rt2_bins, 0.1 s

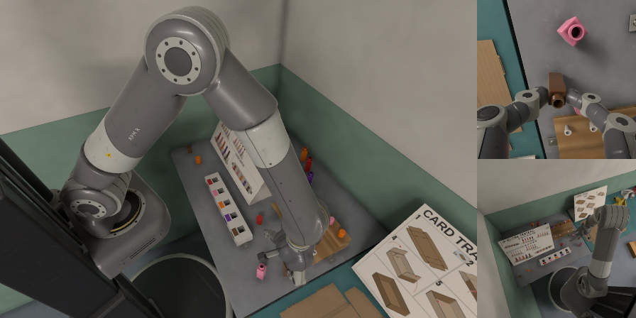R 342 -362 77, 3 5 -100, 50 86 6, 17, tips 0 -21 176, 30 111 168, 0 20 177, -30 113 166. Base. Camera 47 -483 831, 47 51 -72, 71 -70 -3

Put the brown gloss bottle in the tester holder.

0 128 137 132 128 128 130 251 128 128 128 128 126 129 128 128 128 128 126 130 128 128 128
